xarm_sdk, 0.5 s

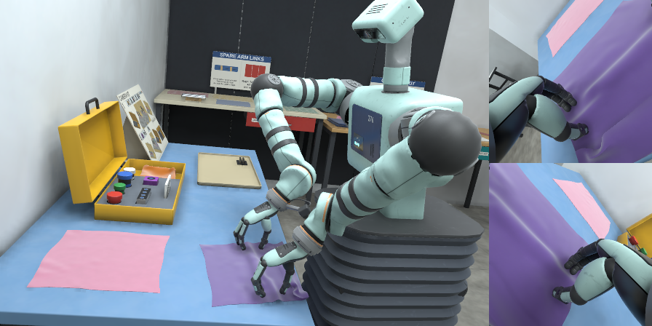R 395 106 13, 0 -1 -100, 100 7 0, 32, tips 13 17 104, 17 62 105, 3 62 105. L 381 295 12, 0 0 -100, -100 -7 0, 32, tips 12 -17 105, 18 -62 105, 3 -62 105. Base. Camera 585 1015 488, -15 -95 -28, -99 13 11
right.set_servo_cartesian([395.1, 106.1, 12.7, 179.8, 0.4, 94.0])
right.set_gripper_position(341)
right.move_thumb(12.6, 16.8, 104.4)
right.move_index(17.4, 61.7, 105.3)
right.move_middle(3.2, 61.8, 105.4)
left.set_servo_cartesian([381.3, 295.0, 12.4, 179.8, 0.1, -85.8])
left.set_gripper_position(335)
left.move_thumb(12.4, -17.2, 104.6)
left.move_index(17.8, -61.5, 105.0)
left.move_middle(3.2, -61.5, 105.0)
base.move(0.0, 0.0, 0.0)

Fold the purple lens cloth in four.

right.set_servo_cartesian([395.0, 106.0, 11.2, 179.8, 0.4, 93.9])
right.set_gripper_position(183)
right.move_thumb(12.7, 24.3, 104.4)
right.move_index(17.4, 53.4, 105.3)
right.move_middle(3.3, 53.5, 105.4)
left.set_servo_cartesian([381.0, 295.4, 10.4, 179.7, 0.1, -85.8])
left.set_gripper_position(184)
left.move_thumb(12.2, -25.7, 104.7)
left.move_index(17.8, -55.1, 105.0)
left.move_middle(3.3, -54.6, 104.9)
